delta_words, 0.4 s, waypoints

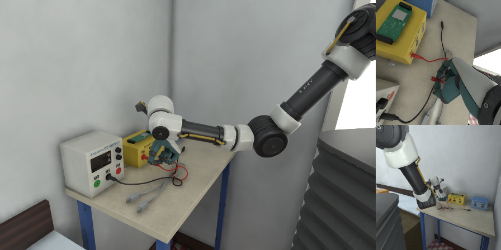R -92 387 672, -37 92 -14, 57 34 75, 0, tips 18 35 107, 21 56 109, 7 45 63, -10 43 56, -22 42 50. Camera 442, 1 33 94, 100 -4 0

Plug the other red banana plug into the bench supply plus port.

R left 41 down 24 near 54 tipnear 5 ccw 4 tipleft 2 close 1t501511494i500489493m500500500r500500500l500500500
